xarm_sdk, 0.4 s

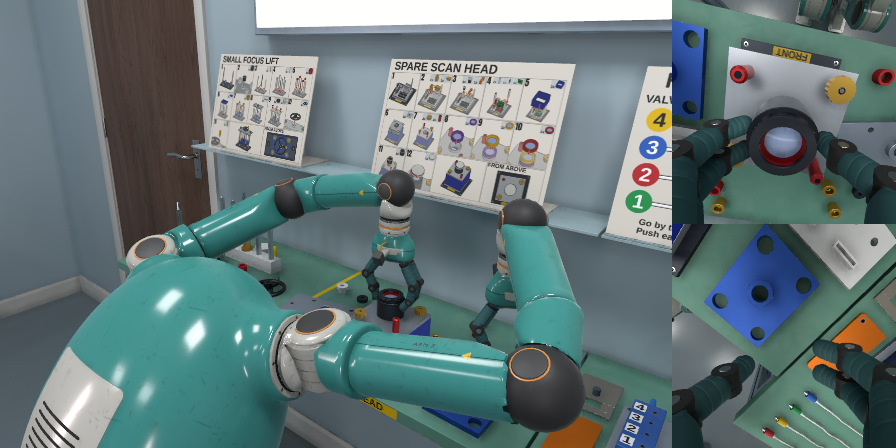R 369 -418 154, 1 0 -100, 71 -71 1, 48, tips 0 -33 145, 12 32 147, -12 32 146. L 392 -163 156, 0 0 -100, -14 99 0, 50, tips 0 34 145, 12 -33 146, -12 -33 146. Base. Camera -390 -673 651, 72 61 -34, 65 -76 0
right.set_servo_cartesian([368.9, -418.2, 154.0, 179.7, -0.1, 45.1])
right.set_gripper_position(321)
right.move_thumb(0.0, -33.0, 145.1)
right.move_index(11.5, 31.7, 146.5)
right.move_middle(-11.5, 31.8, 146.5)
left.set_servo_cartesian([391.8, -163.3, 155.6, 179.9, 0.3, -171.8])
left.set_gripper_position(335)
left.move_thumb(0.0, 33.8, 145.4)
left.move_index(11.5, -33.4, 146.4)
left.move_middle(-11.5, -32.8, 146.2)
base.move(0.0, 0.0, 0.0)

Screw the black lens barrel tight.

right.set_servo_cartesian([369.1, -418.4, 154.0, 179.6, -0.1, 45.1])
right.set_gripper_position(322)
right.move_thumb(0.0, -33.2, 145.2)
right.move_middle(-11.5, 31.5, 146.5)
left.set_servo_cartesian([388.7, -164.6, 156.6, 179.8, 0.3, -166.0])
left.move_thumb(0.0, 34.9, 145.4)
left.move_index(11.5, -34.4, 146.5)
left.move_middle(-11.5, -33.8, 146.2)
base.move(0.1, 0.1, 0.0)
